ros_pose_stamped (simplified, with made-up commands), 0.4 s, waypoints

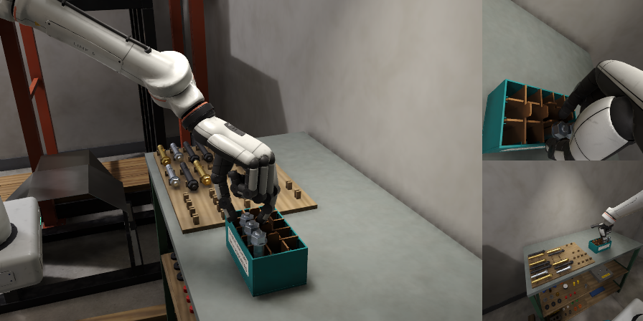R 577 -299 122, -8 -19 -98, 81 -58 5, 21, tips 21 37 176, 21 97 178, 9 62 99, -14 58 90, -31 56 81. Base. Camera 284 -982 553, 35 85 -40, 92 -39 -3
pose: {position: {x: 0.5773, y: -0.2993, z: 0.1218}, orientation: {x: 0.885, y: 0.454, z: -0.078, w: 0.068}}
gripper: {position: 0.0211}
thumb: {thumb_x: 0.0212, thumb_y: 0.0370, thumb_z: 0.1761}
index: {index_x: 0.0214, index_y: 0.0969, index_z: 0.1776}
middle: {middle_x: 0.0091, middle_y: 0.0620, middle_z: 0.0994}
ring: {ring_x: -0.0144, ring_y: 0.0579, ring_z: 0.0903}
little: {little_x: -0.0311, little_y: 0.0562, little_z: 0.0815}
base: {forward: 0.0000, left: 0.0000, turn_left: 0.000}

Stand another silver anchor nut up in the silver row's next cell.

pose: {position: {x: 0.5782, y: -0.2995, z: 0.1261}, orientation: {x: 0.885, y: 0.454, z: -0.078, w: 0.068}}
gripper: {position: 0.0212}
thumb: {thumb_x: 0.0212, thumb_y: 0.0368, thumb_z: 0.1761}
index: {index_x: 0.0213, index_y: 0.0965, index_z: 0.1775}
middle: {middle_x: 0.0091, middle_y: 0.0616, middle_z: 0.1041}
ring: {ring_x: -0.0144, ring_y: 0.0567, ring_z: 0.0940}
little: {little_x: -0.0299, little_y: 0.0560, little_z: 0.0848}
base: {forward: -0.0001, left: 0.0002, turn_left: 0.000}
